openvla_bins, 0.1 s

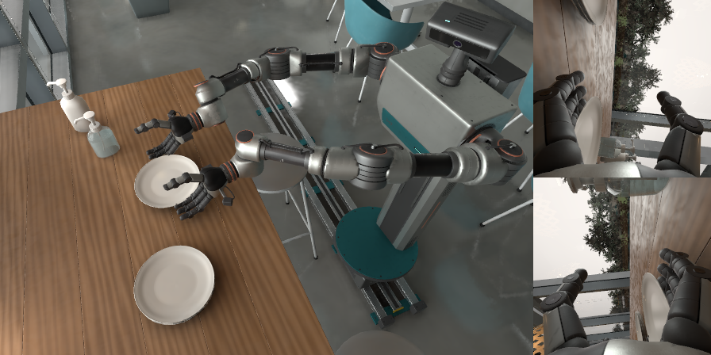R -370 -105 1087, -85 46 -26, 6 58 82, 105, tips 0 -62 145, 23 60 146, 0 60 146, -23 63 146. L -247 58 960, -85 45 -26, -7 -59 -81, 105, tips 0 62 145, 23 -60 147, 0 -60 147, -23 -64 146. Base. Camera 884, 0 -61 -79

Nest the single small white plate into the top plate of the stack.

130 124 118 128 129 129 212 128 128 128 128 128 128 128 128 128 128 128 128 129 124 117 128 130 130 213 128 128 128 128 128 128 128 128 128 128 129 128 128 128 128
